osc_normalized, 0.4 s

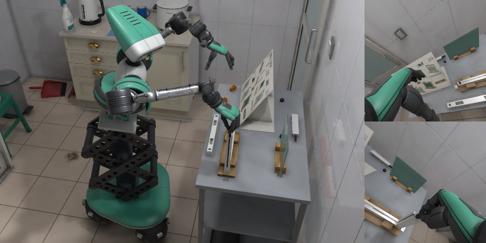R 493 -406 1049, 3 -2 -100, 97 -25 4, 0, tips 14 41 124, 22 50 125, 4 48 124, -13 47 122, -27 49 110. L 492 -47 1130, 0 0 -100, -100 0 0, 96, tips 15 12 123, 21 -106 124, 4 -106 125, -13 -107 122, -28 -104 102. Base. Camera 232 -1636 2049, 4 79 -61, 100 -6 -1

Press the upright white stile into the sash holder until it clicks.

[0.014, -0.001, 0.115, -0.011, -0.013, 0.003, 1.00, 0.000, 0.000, 0.000, 0.000, 0.000, 0.000, 0.000, 0.000, 0.000, 0.000, 0.000, 0.000, 0.000, 0.000, 0.000, 0.000, 0.000, 0.000, 0.000, 0.000, 0.000, -1.00, 0.000, 0.000, 0.000, 0.000, 0.000, 0.000, 0.000, 0.000, 0.000, 0.000, 0.000, 0.000, 0.000, 0.000, 0.000, 0.000, 0.000, 0.000]
